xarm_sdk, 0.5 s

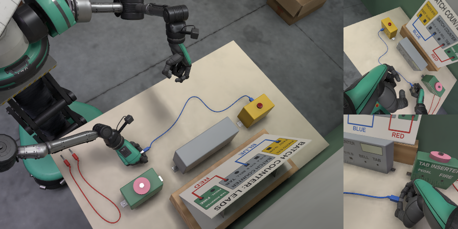R 574 141 -4, 11 47 -87, 97 -24 0, 0, tips 18 34 106, 19 55 108, 6 43 71, -10 40 63, -21 39 57. L 525 326 295, 16 -81 -57, -48 -57 67, 13, tips 17 -27 106, 17 -67 108, 7 -44 74, -10 -40 66, -21 -40 59. Base. Camera 842 -117 1202, -23 35 -91, 73 68 8
right.set_servo_cartesian([573.8, 140.9, -3.6, -179.7, -29.2, 75.9])
right.set_gripper_position(3)
right.move_thumb(18.0, 34.1, 106.3)
right.move_index(19.2, 55.3, 108.1)
right.move_middle(6.2, 43.5, 71.3)
right.move_ring(-9.7, 40.0, 63.3)
right.move_little(-20.7, 38.8, 56.9)
left.set_servo_cartesian([524.7, 326.3, 295.5, 130.3, -28.5, -10.8])
left.set_gripper_position(117)
left.move_thumb(16.9, -27.3, 106.3)
left.move_index(17.5, -67.0, 107.6)
left.move_middle(6.6, -43.9, 74.4)
left.move_ring(-10.0, -40.5, 65.8)
left.move_little(-21.2, -39.5, 59.2)
base.move(0.0, 0.0, 0.0)

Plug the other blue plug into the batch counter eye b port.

right.set_servo_cartesian([573.8, 141.2, 5.2, -179.6, -29.1, 75.9])
right.set_gripper_position(0)
right.move_thumb(18.8, 48.0, 99.4)
right.move_index(20.6, 43.2, 100.0)
right.move_middle(6.2, 43.5, 66.4)
right.move_ring(-9.7, 40.2, 58.6)
right.move_little(-20.6, 39.1, 53.4)
left.set_servo_cartesian([525.1, 326.3, 295.4, 130.3, -28.5, -10.8])
left.set_gripper_position(118)
left.move_thumb(16.9, -27.2, 106.3)
left.move_index(17.5, -67.1, 107.2)
left.move_middle(6.6, -44.0, 73.7)
left.move_ring(-10.2, -40.7, 65.1)
left.move_little(-20.9, -39.6, 59.3)
